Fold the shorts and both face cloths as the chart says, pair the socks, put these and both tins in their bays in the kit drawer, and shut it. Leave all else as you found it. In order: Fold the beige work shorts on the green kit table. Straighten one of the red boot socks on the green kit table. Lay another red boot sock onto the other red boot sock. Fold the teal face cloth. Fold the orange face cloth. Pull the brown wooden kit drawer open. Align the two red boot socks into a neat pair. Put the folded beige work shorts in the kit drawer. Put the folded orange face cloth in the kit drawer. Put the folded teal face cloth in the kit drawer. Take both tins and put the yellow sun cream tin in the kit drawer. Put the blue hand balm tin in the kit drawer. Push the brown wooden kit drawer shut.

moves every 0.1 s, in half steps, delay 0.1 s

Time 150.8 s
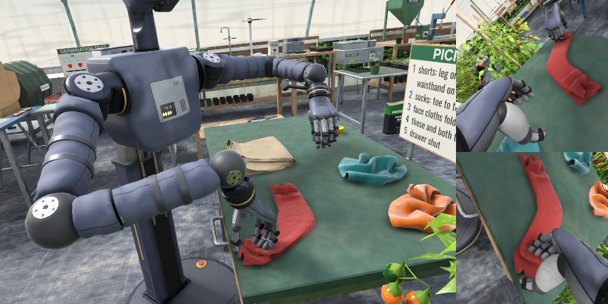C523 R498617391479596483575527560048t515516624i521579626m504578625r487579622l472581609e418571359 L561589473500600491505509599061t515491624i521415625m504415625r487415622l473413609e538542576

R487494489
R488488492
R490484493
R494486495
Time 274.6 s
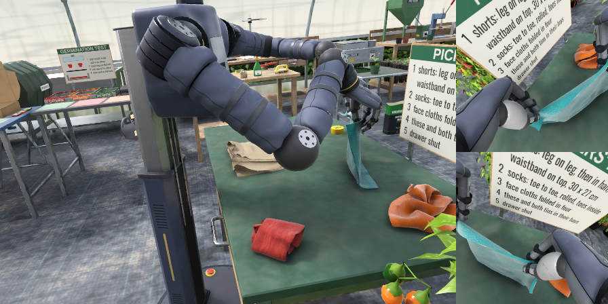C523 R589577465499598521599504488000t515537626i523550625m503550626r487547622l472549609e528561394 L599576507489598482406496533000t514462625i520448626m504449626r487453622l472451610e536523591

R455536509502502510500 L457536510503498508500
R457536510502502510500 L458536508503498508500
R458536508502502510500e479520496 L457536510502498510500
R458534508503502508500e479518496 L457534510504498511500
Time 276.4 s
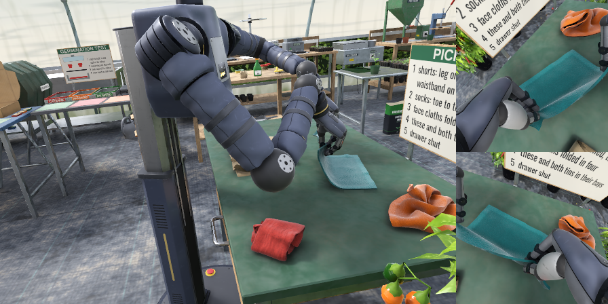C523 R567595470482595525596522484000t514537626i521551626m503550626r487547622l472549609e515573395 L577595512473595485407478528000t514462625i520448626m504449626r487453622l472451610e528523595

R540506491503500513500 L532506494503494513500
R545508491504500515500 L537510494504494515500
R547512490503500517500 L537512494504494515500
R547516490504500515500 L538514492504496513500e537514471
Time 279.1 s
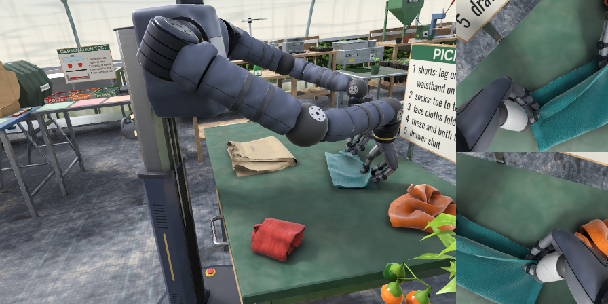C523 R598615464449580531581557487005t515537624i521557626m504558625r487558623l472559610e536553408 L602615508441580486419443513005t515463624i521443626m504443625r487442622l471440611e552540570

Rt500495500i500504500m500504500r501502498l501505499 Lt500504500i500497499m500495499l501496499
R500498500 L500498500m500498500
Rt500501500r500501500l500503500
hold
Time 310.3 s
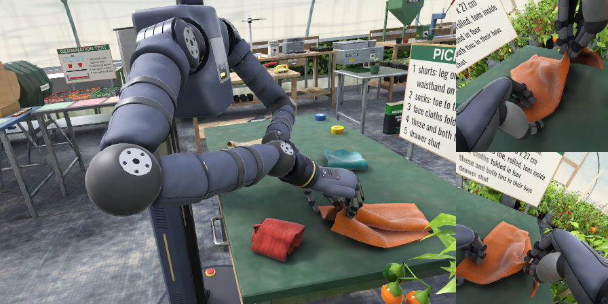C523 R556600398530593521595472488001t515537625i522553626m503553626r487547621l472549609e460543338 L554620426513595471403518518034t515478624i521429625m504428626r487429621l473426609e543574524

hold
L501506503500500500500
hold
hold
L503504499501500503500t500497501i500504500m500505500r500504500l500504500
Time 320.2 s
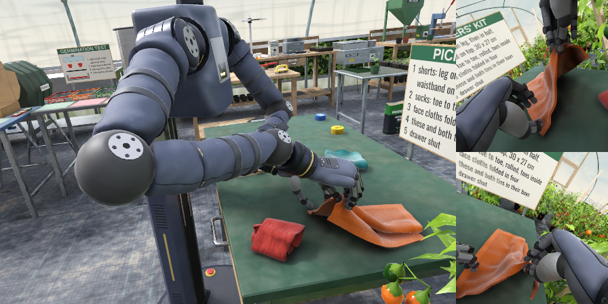C523 R555594397530593521595472488001t515537625i522553626m503553626r487547621l472549609e459538336 L548615426539586467414547520031t515476624i521430626m504431626r487430622l473429609e539576521

L477506488497498501500
L483510485496498500500
L492516480
L501516480
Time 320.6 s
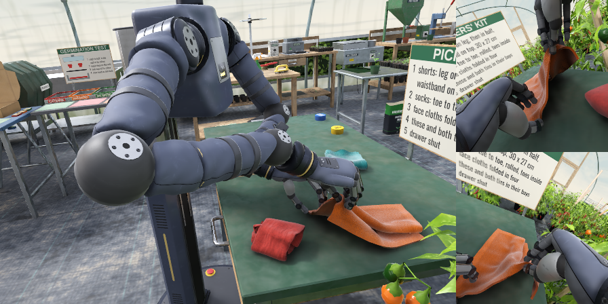C523 R555594397530593521595472488001t515537625i522553626m503553626r487547621l472549609e459538336 L544617423540585466413547517030t515476624i521431626m504431626r487430622l473429609e536579518

L510512485
L521506490e511492492
L530500495e517488497
L530500502e515490505
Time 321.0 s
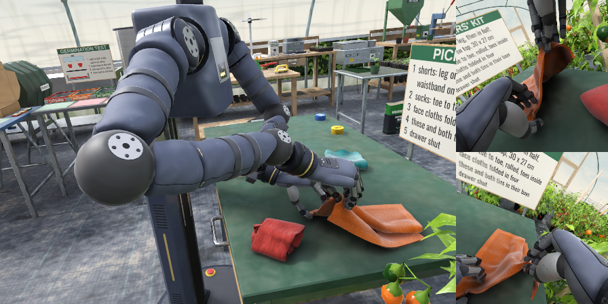C523 R555594397530593521595472488001t515537625i522553626m503553626r487547621l472549609e459538336 L547619420540585466414547517030t515476624i521431626m504431626r487430622l473429609e535579515

L528500507e513494509
L521498506
L514498507
hold
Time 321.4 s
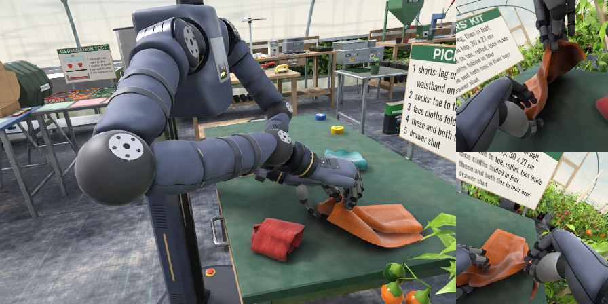C523 R555594397530593521595472488001t515537625i522553626m503553626r487547621l472549609e459538336 L553618421540585466413547517030t515476624i521431626m504431626r487430622l473429609e538577517

L502500501
hold
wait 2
L496500500501500503500
L494500499501500507500
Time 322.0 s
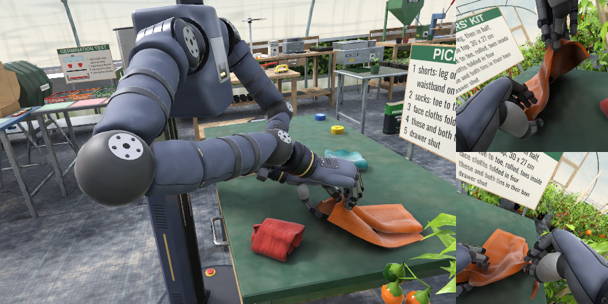C523 R555594397530593521595472488001t515537625i522553626m503553626r487547621l472549609e459538336 L553619421539585466413547517030t515476624i521431626m504431626r487430622l473429609e539577517

L492500498501500512500
L489502499504500515500
L489502499504500518500
L491502500504500518500
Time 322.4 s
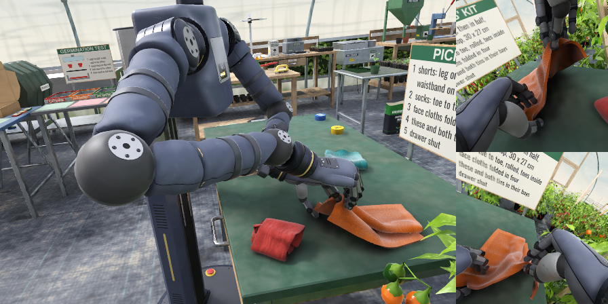C523 R555594397530593521595472488001t515537625i522553626m503553626r487547621l472549609e459538336 L551619421531589468409538518030t515476624i521431626m504431626r487430622l473429609e538577518

L494504499504500518500
L496504500504502518500e510494498
L498504499504502518500
L500504500505500516500t499501500
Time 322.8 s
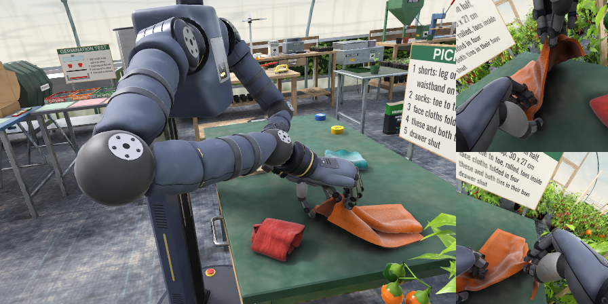C523 R555594397530593521595472488001t515537625i522553626m503553626r487547621l472549609e459538336 L549620421518594470405525520029t516475624i521431626m504431626r487430622l473429609e539576518

L500502500505500512500
L500502500503502508500
hold
Lt500502501
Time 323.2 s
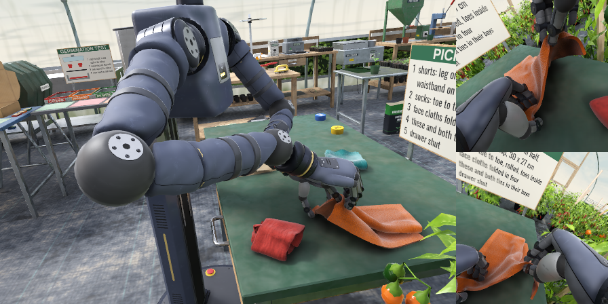C523 R555594397530593521595472488001t515537625i522553626m503553626r487547621l472549609e459538336 L549620421510596473403516521028t515474624i521431626m504431626r487430622l473429609e540576517

hold
Lt499503501
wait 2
Lt500495500i500506500m500505500r500505500l500505500
L502504501501500498500
L503504499500500496500t500494500i500507500m500506500r500506500l500505500
L503504499t500495500i500507500m500506500r500506500l500505500
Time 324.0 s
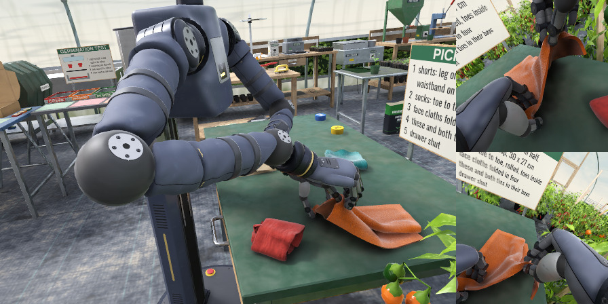C523 R555594397530593521595472488001t515537625i522553626m503553626r487547621l472549609e459538336 L549620421510596473404516521022t515472625i521435626m504435626r487434622l473432609e540576518

L503504499499498497500t500495500i500507500m500506500r500506500l500505500
L502504501499498497500t500495500i500507500m500506500r500506500l500505500
L500504500499500497500t499495500i500508500m500506500r500506500l500505500
Lt499495500i499508499m500506500r500506500l500505500
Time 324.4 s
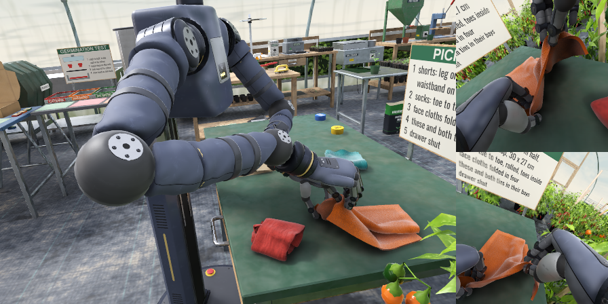C523 R555594397530593521595472488001t515537625i522553626m503553626r487547621l472549609e459538336 L550620420513595472404519520009t516466625i522443626m504441626r487440622l473438609e540576517

Lt499494499i499508498m500506499r500506500l500505500
Lt499492499m500507499r500506499l500505500
L499506502t499497499i500506498m500507499r500506499l500505500
Lt500494498i500503499m500502499r500506500l500506500
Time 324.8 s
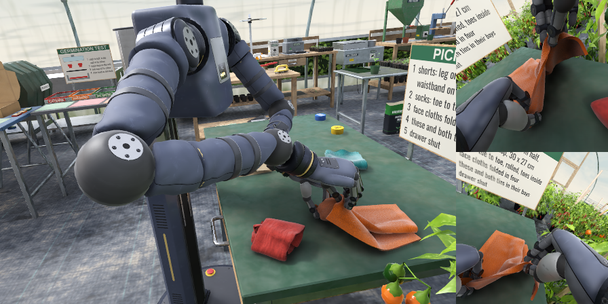C523 R555594397530593521595472488001t515537625i522553626m503553626r487547621l472549609e459538336 L550620420513595472404520520003t515465626i521448626m504446626r487447622l473444609e540576517

Lt500487496i499507498m500503498l500505500
Lt501480493i499510496m501504497
R500498500 Lt502476492i499512495m501506497r501503499
Lr501503499
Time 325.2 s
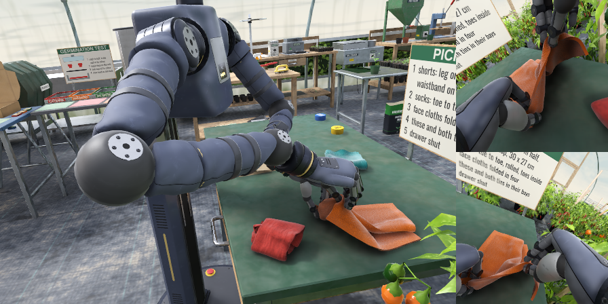C523 R555594397530593521595472488001t515537625i522553626m503553626r487547621l472549609e459538336 L550620420514595472404520520001t515465625i521450625m504448625r487452622l472451609e540576517

hold
hold
hold
R502494501 L502496505
R504490500 L507484513499502502500
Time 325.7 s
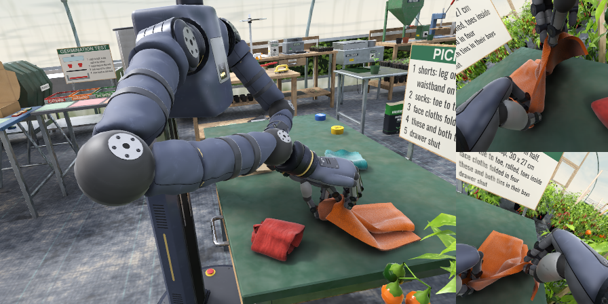C523 R555593397530593521595472488001t515537625i522553626m503553626r487547621l472549609e459538336 L550620420513595472404519521000t516464626i523451625m504448625r488454621l473451609e540576517

R506482501499500502500 L516466521
R510476503501500503500 L521452526498504499500e527478531
R511474505 L524446528497504501500e532472534
R513474504501498503500 L528442530497504501500e531472536
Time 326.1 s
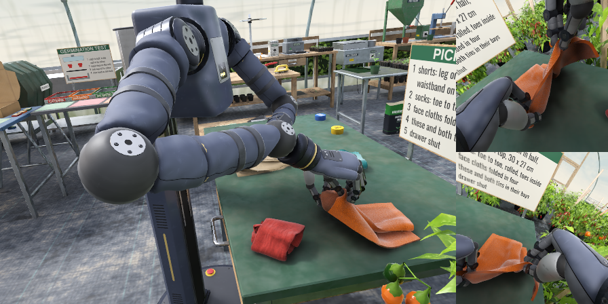C523 R556589398529593521596474488001t515537625i522553626m503553626r487547621l472549609e461537335 L553612425512595471405519523000t516464626i523451625m504448625r488455621l473451609e544573522

R517472506 L529440528497504501500e529472537
R519472507503500504500 L532442525497504501500e528470534
R519472507 L535444524497506501500
R521472508502498501500 L536444522
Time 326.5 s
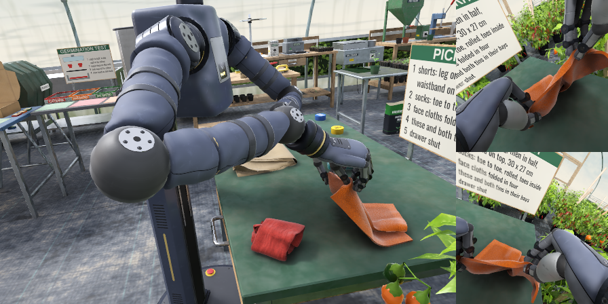C523 R560583399526594523596476488001t515537625i522553626m503553626r487547621l472549609e464537335 L560599431510594469405519525000t516464626i523451625m504448625r488455621l473451609e550567530

R522474509503498504500 L538444521500504500500
R524474510503498504500 L539444520500506500500e528460530
R528474512503498504500 L545446518497506501500e528458530
R531476513503498504500e538506504 L546446519497506501500e523460530
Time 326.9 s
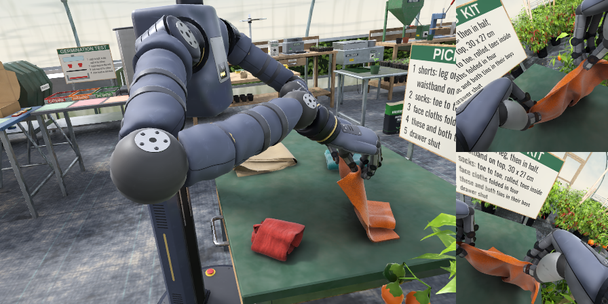C523 R565577401524594525597478489001t515537625i522553626m503553626r487547621l472549609e470539336 L568587435509594468406519529000t516464626i523451625m504448625r488455621l473451609e556559536

R533474514 L546446519499506502500e520460528
R534472513501498503500 L547446517499506502500e519458525
R534472513503498504500 L547448517499504502500e517458524
R536470513503498504500 L549448518499504502500
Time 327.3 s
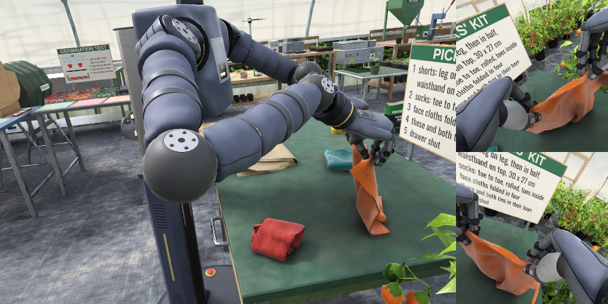C523 R572572405521594527598481491001t515537625i522553626m503553626r487547621l472549609e479540337 L579575439506594467407518533000t516464626i523451625m504448625r488455621l473451609e561550542

R538466514 L548448520499504502500
R538462513501500503500 L548448520499504502500
R540458513500500504500 L548446520
R543454513 L548448520501500503500
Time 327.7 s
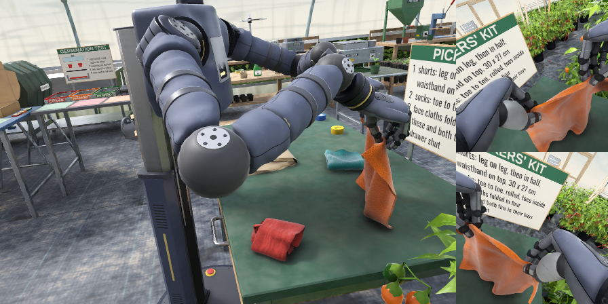C523 R581564408519594529598483491001t516537625i522553626m503553626r487547621l472549609e490541340 L589563443504594466408517536000t516464626i523451625m504448625r488455621l473451609e563542547

R546452512501500503500 L545452518
R542454510501500503500 L543456517501500503500
R532462507 L535466515
R522472504499502502500 L523476512
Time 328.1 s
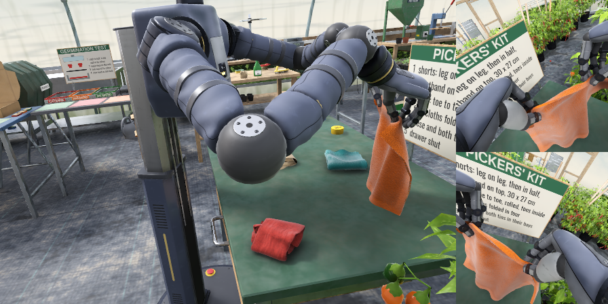C523 R590554412516594529599485492001t516537625i522553626m503553626r487547621l472549609e502539345 L598553446502594467408515536000t516464626i523451625m504448625r488455621l473451609e566535549

R511486501 L513488506502498501500
R504496497
hold
hold
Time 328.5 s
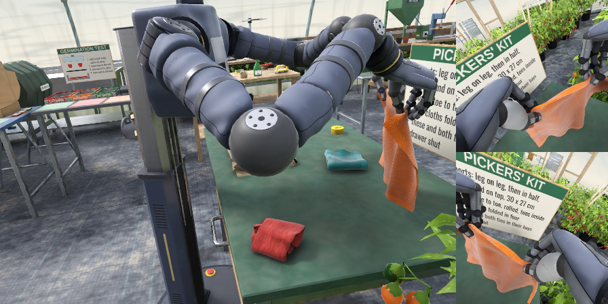C523 R592551413516594529599486491001t516537625i522553626m503553626r487547621l472549609e507538347 L600551447502595467408514536000t516464626i523451625m504448625r488455621l473451609e566533549

L501502503
hold
hold
hold
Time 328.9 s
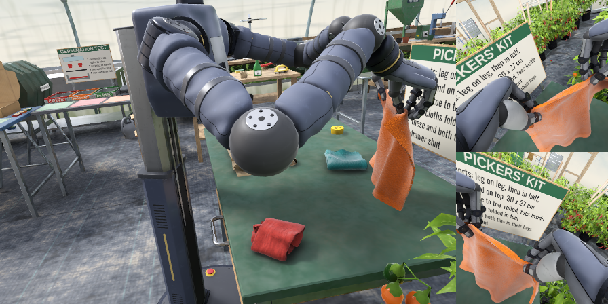C523 R592551413516594529599486491001t516537625i522553626m503553626r487547621l472549609e507538347 L600551447502595467408514536000t516464626i523451625m504448625r488455621l473451609e566533549

hold
hold
hold
hold
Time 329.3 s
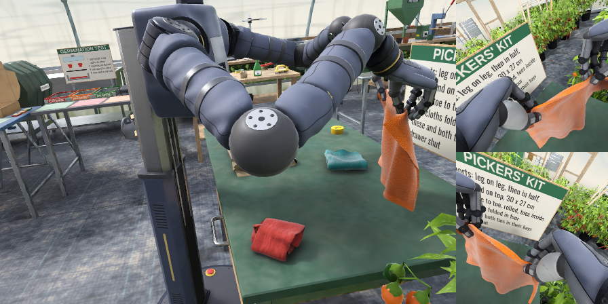C523 R592551413516594529599486491001t516537625i522553626m503553626r487547621l472549609e507538347 L600551447502595467408514536000t516464626i523451625m504448625r488455621l473451609e566533549

hold
hold
hold
hold
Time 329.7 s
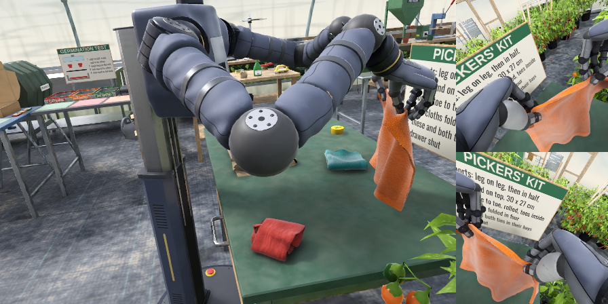C523 R592551413516594529599486491001t516537625i522553626m503553626r487547621l472549609e507538347 L600551447502595467408514536000t516464626i523451625m504448625r488455621l473451609e566533549

hold
hold
hold
hold
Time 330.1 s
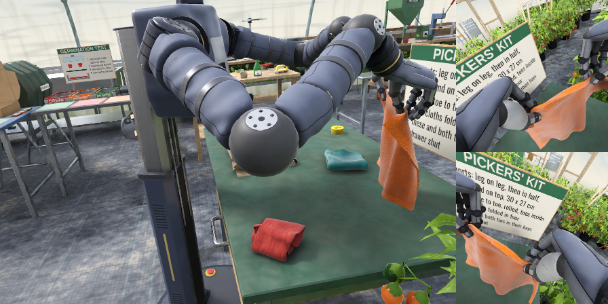C523 R592551413516594529599486491001t516537625i522553626m503553626r487547621l472549609e507538347 L600551447502595467408514536000t516464626i523451625m504448625r488455621l473451609e566533549

hold
hold
hold
hold
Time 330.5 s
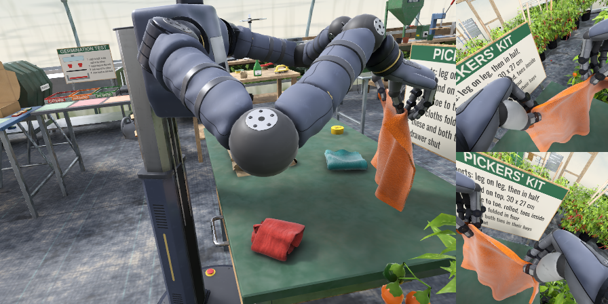C523 R592551413516594529599486491001t516537625i522553626m503553626r487547621l472549609e507538347 L600551447502595467408514536000t516464626i523451625m504448625r488455621l473451609e566533549

hold
hold
hold
hold
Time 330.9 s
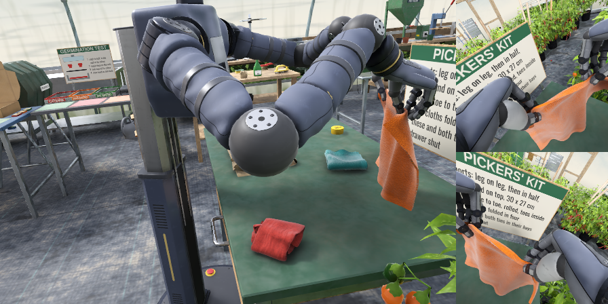C523 R592551413516594529599486491001t516537625i522553626m503553626r487547621l472549609e507538347 L600551447502595467408514536000t516464626i523451625m504448625r488455621l473451609e566533549

hold
hold
hold
hold
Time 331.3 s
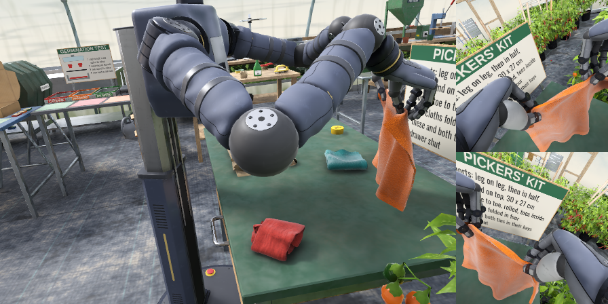C523 R592551413516594529599486491001t516537625i522553626m503553626r487547621l472549609e507538347 L600551447502595467408514536000t516464626i523451625m504448625r488455621l473451609e566533549

hold
hold
hold
hold
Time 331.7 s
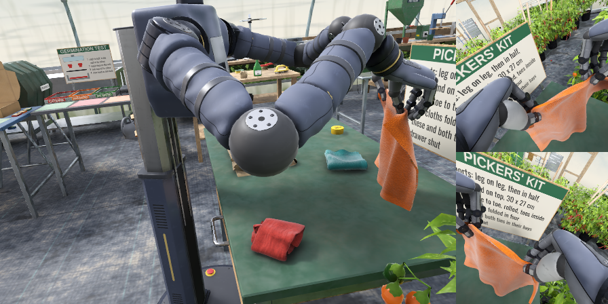C523 R592551413516594529599486491001t516537625i522553626m503553626r487547621l472549609e507538347 L600551447502595467408514536000t516464626i523451625m504448625r488455621l473451609e566533549

hold
hold
hold
hold
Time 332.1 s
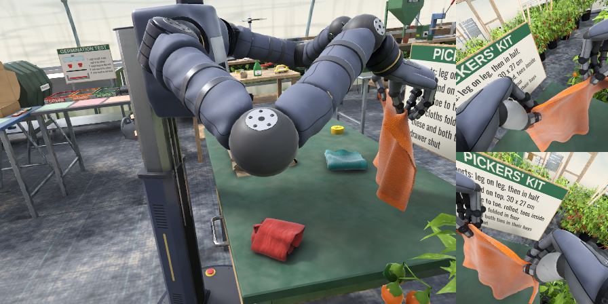C523 R592551413516594529599486491001t516537625i522553626m503553626r487547621l472549609e507538347 L600551447502595467408514536000t516464626i523451625m504448625r488455621l473451609e566533549

hold
hold
hold
hold
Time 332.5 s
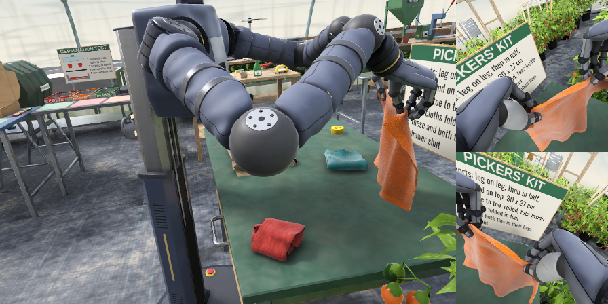C523 R592551413516594529599486491001t516537625i522553626m503553626r487547621l472549609e507538347 L600551447502595467408514536000t516464626i523451625m504448625r488455621l473451609e566533549

hold
hold
hold
hold
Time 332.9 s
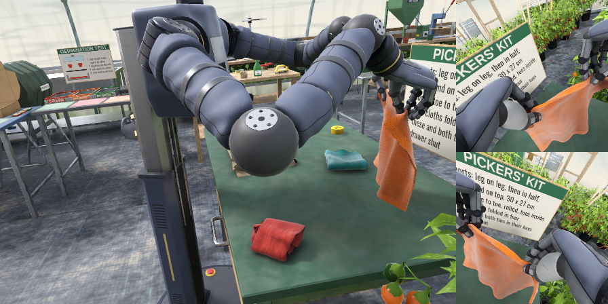C523 R592551413516594529599486491001t516537625i522553626m503553626r487547621l472549609e507538347 L600551447502595467408514536000t516464626i523451625m504448625r488455621l473451609e566533549

R501512489 L501512494
R500524482 L503524486498500499500e500508496
R501538476499500497500 L502538479
R500548473 L501546476
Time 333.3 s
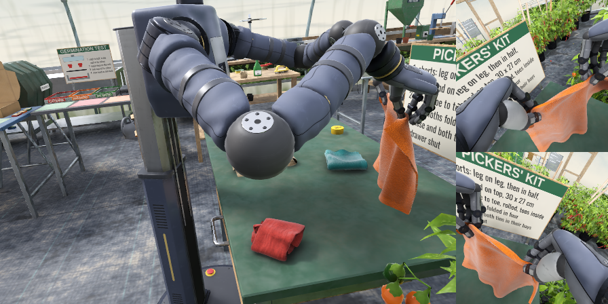C523 R592554411516594529599486491001t516537625i522553626m503553626r487547621l472549609e505539346 L600554445502594467408514536000t516464626i523451625m504448625r488455621l473451609e566533548

R499552479 L499552479499500497500
R495552488499500497500 L496554489
R485550499500500496500 L484550501499500497500
R471546508500500496500 L470546512498500495500
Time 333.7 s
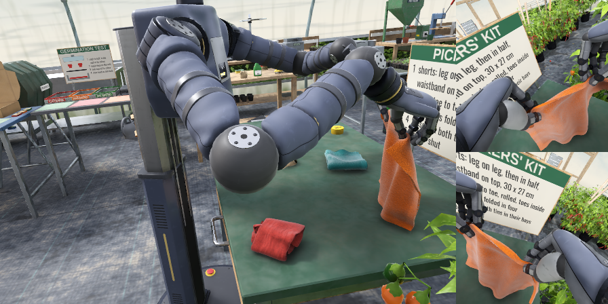C523 R592565407518594529598484492001t516537625i522553626m503553626r487547621l472549609e499543345 L600565441503594466408516536000t516464626i523451625m504448625r488455621l473451609e565539545

R454542515498500495500e462514492 L457544519498498495500
R445540520e460512491 L446542522497498496500
R443538521500502496500e458516495 L444540523499500497500
R445538521 L446538522499500497500
